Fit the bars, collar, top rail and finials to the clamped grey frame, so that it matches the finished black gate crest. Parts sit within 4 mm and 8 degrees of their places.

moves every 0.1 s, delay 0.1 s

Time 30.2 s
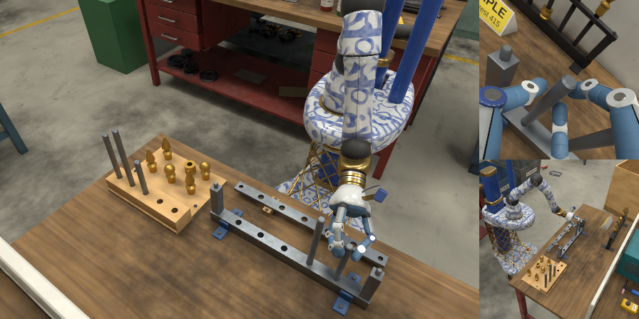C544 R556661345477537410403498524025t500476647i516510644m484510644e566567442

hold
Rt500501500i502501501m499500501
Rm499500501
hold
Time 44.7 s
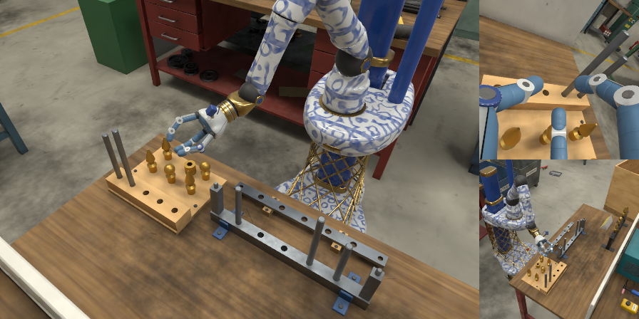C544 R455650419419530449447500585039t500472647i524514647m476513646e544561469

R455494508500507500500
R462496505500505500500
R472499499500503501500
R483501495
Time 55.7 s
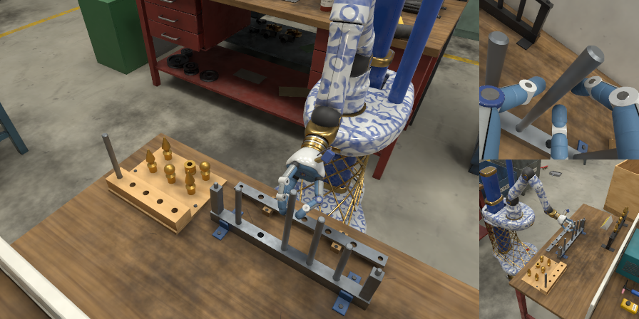C544 R527650366458536417410499545031t500475647i520511646m481512646e566556457

Ri501501500
Rm499500500
hold
Rt500499500i502501500m498501500
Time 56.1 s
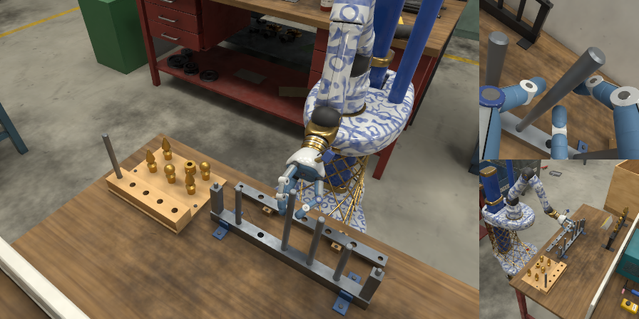C544 R527650366458536417410499545032t500475647i521512646m479512647e566556457

R504498509t500497500i503502500m497502500
R509495519
R502494525500502500500i502501500
R488495525500504500500
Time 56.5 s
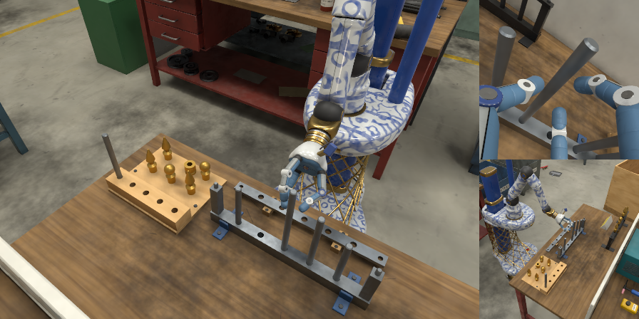C544 R529649371458536417411499545038t500473647i523514646m477514647e567554459

R475495525500504500500
R465495526500505500500
R460495527499505500500
R457496528499505501500
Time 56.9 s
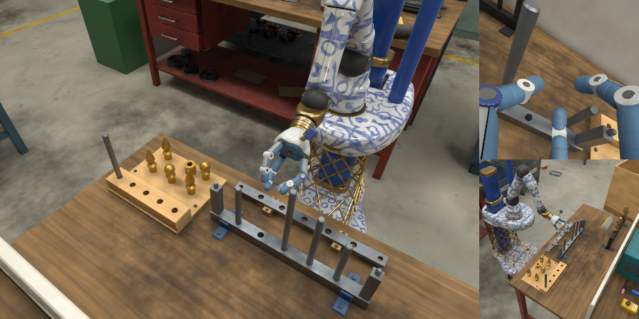C544 R516646383452536420414499551039t500472647i524514646m476514647e566552466

R456497527500506501500
R456498527500506500500
R456498527499506500500
R456499526499507501500
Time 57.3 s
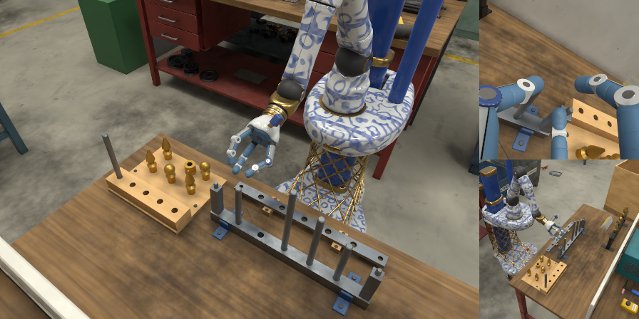C544 R497645395446535424418499558039t500472647i524514646m476514647e560552471

R456500526500508501500
R456502526500508500500
R456504526499510501500
R456505524499511501500
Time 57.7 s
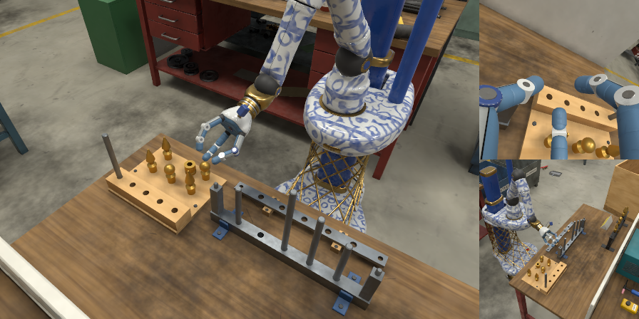C544 R476646407437534430426499567039t500472647i524514646m476514647e553554473

R456507523499513501500
R455510523499515501500e483514488
R454510521499515502500
R455509519499514502500
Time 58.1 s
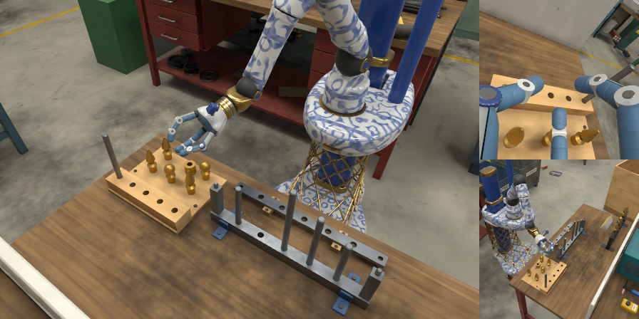C544 R456649418424532444440499580039t500472647i524514646m476514647e545559471

R454507519499513501500
R452505518499511501500
R454503516500510501500
R455502514500509501500
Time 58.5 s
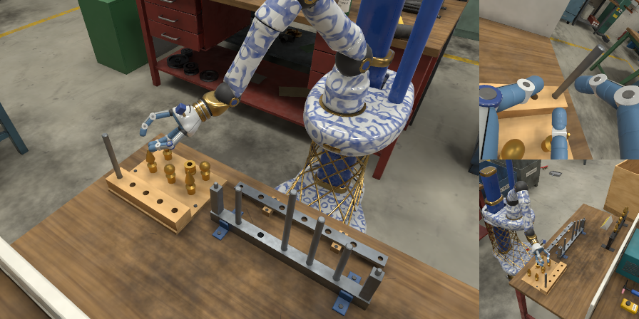C544 R435652426415530457455500589039t500472647i524514646m476514647e536567468

R463502506499507501500
R473502499499504500500
R486501497500502500500
R496500498
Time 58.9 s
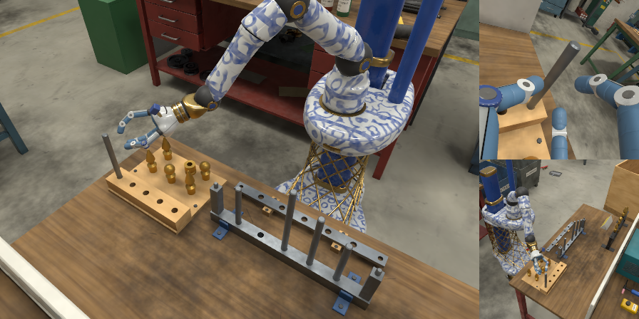C544 R420653429411530465463500593039t500472647i524514646m476514647e530574466

R500500499
hold
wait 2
R492501497
R485503494
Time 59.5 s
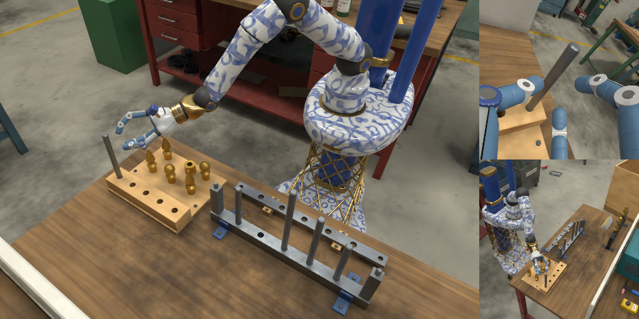C544 R420653428411529465463500593039t500472647i524514646m476514647e529575466

R484504493
R486503494500500501500
R486502494
R487503495
